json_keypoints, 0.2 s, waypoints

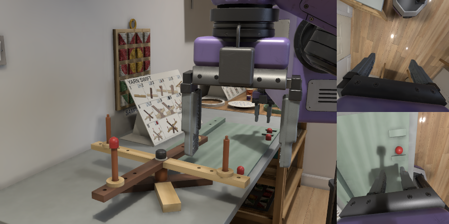R 53 -654 86, 0 1 -100, -96 27 0, 39. L 261 500 354, 0 0 -100, -98 21 0, 94. Base. Camera 295 887 490, 11 -96 -24, -99 -11 0
{"right": {"points": [52.6, -654.8, 205.8, 81.4, -661.8, 85.8, 24.3, -645.6, 85.9]}, "left": {"points": [260.3, 499.5, 473.9, 204.8, 511.9, 353.9, 316.3, 487.8, 354.0]}, "base": [0.0, 0.0, 0.000]}

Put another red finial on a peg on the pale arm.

{"right": {"points": [19.0, -690.5, 190.7, 47.5, -699.0, 70.8, -9.3, -681.8, 70.7]}, "left": {"points": [260.3, 499.6, 473.9, 204.8, 512.0, 353.8, 316.2, 488.0, 353.9]}, "base": [0.0, -0.1, 0.000]}
